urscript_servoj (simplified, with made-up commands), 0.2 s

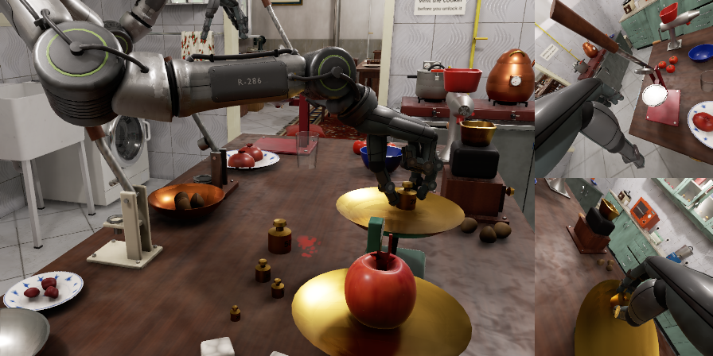R joints 19 42 70 31 -46 3, 706 -637 136, 15 -15 -98, 97 -15 18, 25, tips 18 33 148, 29 74 150, 7 76 149, -12 51 66, -26 50 61. L joints 42 18 103 15 -105 14, 729 265 367, 0 0 -100, -100 0 0, 114, tips 18 13 147, 25 -124 148, 5 -124 149, -15 -125 145, -33 -123 122. Torso joints 932. Camera 191 -1195 403, 40 86 -32, 90 -43 -1
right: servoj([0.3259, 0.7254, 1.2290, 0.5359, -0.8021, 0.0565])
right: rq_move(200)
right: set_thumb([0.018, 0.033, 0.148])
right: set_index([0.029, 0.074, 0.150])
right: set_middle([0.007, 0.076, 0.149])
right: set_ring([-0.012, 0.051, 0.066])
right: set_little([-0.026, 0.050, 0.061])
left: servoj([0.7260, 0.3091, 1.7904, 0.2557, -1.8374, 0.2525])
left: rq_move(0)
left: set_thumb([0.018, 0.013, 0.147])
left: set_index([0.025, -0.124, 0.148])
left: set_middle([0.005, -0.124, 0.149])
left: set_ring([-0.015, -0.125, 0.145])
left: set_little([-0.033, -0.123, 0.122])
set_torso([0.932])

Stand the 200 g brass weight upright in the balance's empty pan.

right: servoj([0.3275, 0.7215, 1.2210, 0.5352, -0.7966, 0.0529])
right: rq_move(199)
right: set_thumb([0.018, 0.032, 0.148])
right: set_index([0.028, 0.075, 0.149])
right: set_middle([0.007, 0.077, 0.149])
right: set_ring([-0.013, 0.052, 0.066])
right: set_little([-0.026, 0.049, 0.061])
left: servoj([0.7262, 0.3084, 1.7894, 0.2549, -1.8372, 0.2521])
